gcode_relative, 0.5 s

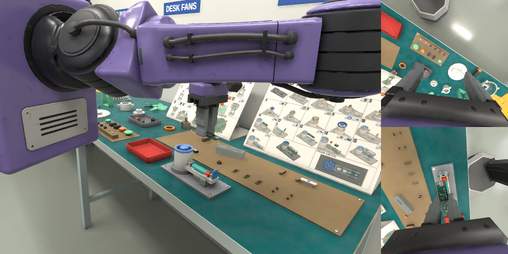R 353 -299 147, 1 0 -100, -93 38 -1, 20. L 509 279 330, 0 0 -100, 0 100 0, 94. Base. Camera -196 -498 342, 87 38 -31, 42 -90 6

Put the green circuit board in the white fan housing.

T1 G91 G1 X-0.1 Y0.4 Z-57.5 A0.0 B0.0 C0.0 S9.4
